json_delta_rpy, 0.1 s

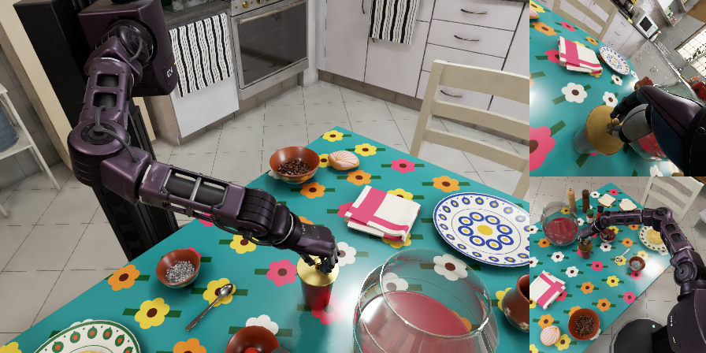R 467 -491 127, 6 3 -100, 98 17 7, 11, tips 13 28 104, 18 51 106, 3 52 105, -11 46 102, -23 47 92. Camera 417 -933 693, -6 78 -62, 100 2 -8

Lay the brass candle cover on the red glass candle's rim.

{"arm": {"grip": 0.16, "thumb": {"thumb_x": -0.1, "thumb_y": -2.8, "thumb_z": 0.5}, "index": {"index_x": -0.1, "index_y": 2.6, "index_z": 0.4}, "middle": {"middle_x": -0.1, "middle_y": 2.1, "middle_z": 0.4}, "ring": {"ring_x": 0.0, "ring_y": 1.9, "ring_z": -0.1}, "little": {"little_x": 0.1, "little_y": 2.6, "little_z": 0.0}}}
